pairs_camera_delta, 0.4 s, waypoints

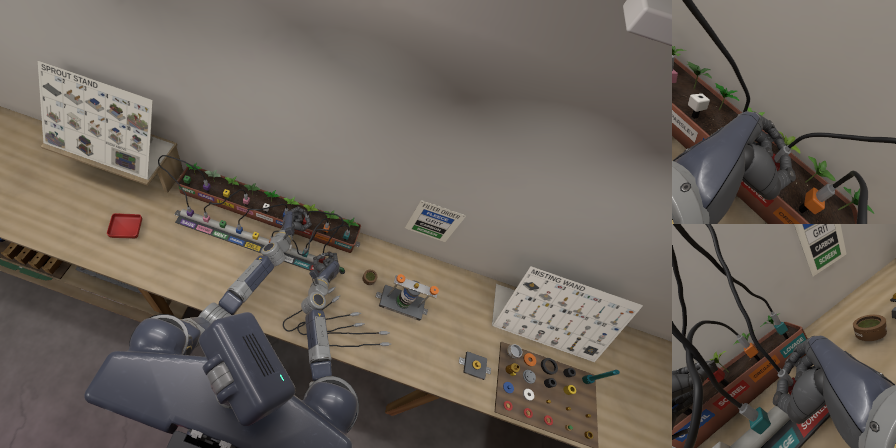R -54 118 1572, -38 -56 74, 92 -29 26, 1, tips 18 34 105, 19 57 108, 7 45 62, -10 43 56, -22 42 51. L -107 -28 1582, 77 -16 61, 45 83 -34, 1, tips 18 -34 106, 19 -56 108, 6 -45 63, -11 -43 56, -22 -42 51. Base. Camera 1471, 15 -51 -85

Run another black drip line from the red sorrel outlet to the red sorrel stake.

R: position x=-4 y=+12 z=+18 rotation rx=-0.7 ry=+1.5 rz=-0.7 grip=-1 thumb thumb_x=+2 thumb_y=+19 thumb_z=-10 index index_x=+4 index_y=-18 index_z=-12 middle middle_x=+0 middle_y=+0 middle_z=+0 ring ring_x=+0 ring_y=-1 ring_z=+0 little little_x=+1 little_y=-1 little_z=+0 | L: position x=-5 y=+16 z=+22 rotation rx=+1.1 ry=-0.4 rz=+0.0 grip=-1 thumb thumb_x=+1 thumb_y=-19 thumb_z=-11 index index_x=+4 index_y=+19 index_z=-13 ring ring_x=+0 ring_y=+0 ring_z=+0 little little_x=+0 little_y=+0 little_z=+0 | base forward=+0 left=+0 turn_left=+0.0
